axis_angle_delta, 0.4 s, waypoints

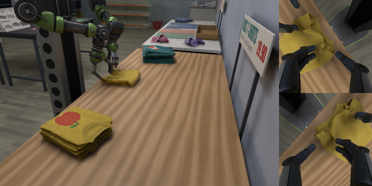R 217 -88 64, 17 26 -95, 60 74 31, 51, tips 0 -35 145, 12 34 146, -12 34 146. L 200 52 69, 9 -29 -95, -73 63 -26, 51, tips 0 35 145, 12 -34 146, -12 -33 147. Base. Camera 741 -1092 504, -27 85 -45, 95 30 0

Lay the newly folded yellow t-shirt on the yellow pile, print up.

right position: 0.1 0.4 -3.3; rotation: 0.12 0.99 -0.04 0.8; gripper: 5.2; thumb: 0.0 0.0 0.0; index: 0.0 0.0 0.0; middle: 0.0 0.0 0.0
left position: 1.6 0.9 -3.8; rotation: 0.30 -0.57 -0.76 10.3; gripper: 5.2; thumb: 0.0 0.0 0.0; index: 0.0 0.0 0.0; middle: 0.0 0.0 0.0
